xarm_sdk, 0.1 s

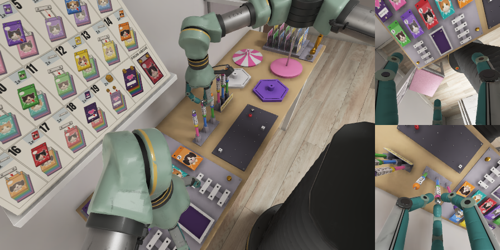R 597 -88 189, 0 0 -100, -5 100 0, 18, tips 0 -17 146, 15 8 147, -14 8 146. L 420 270 257, 0 0 -100, 0 -100 0, 142, tips 0 82 147, 71 -41 147, -71 -41 147. Camera 282 303 699, 45 -42 -79, -79 -59 -14
right.set_servo_cartesian([596.9, -88.3, 188.6, 180.0, -0.3, -177.2])
right.set_gripper_position(105)
right.move_thumb(0.0, -17.2, 146.2)
right.move_index(14.7, 8.0, 146.5)
right.move_middle(-14.3, 8.1, 146.0)
left.set_servo_cartesian([420.5, 270.1, 256.9, 180.0, 0.1, 0.0])
left.set_gripper_position(850)
left.move_thumb(0.0, 82.0, 146.6)
left.move_index(71.1, -41.0, 146.5)
left.move_middle(-71.1, -41.0, 146.5)

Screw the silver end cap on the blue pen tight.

right.set_servo_cartesian([596.8, -88.3, 188.5, 180.0, -0.3, -177.3])
right.set_gripper_position(60)
right.move_thumb(0.0, -13.8, 146.2)
right.move_index(11.2, 6.3, 146.5)
right.move_middle(-11.5, 6.2, 146.0)
left.set_servo_cartesian([420.4, 270.3, 256.9, 180.0, 0.1, 0.0])
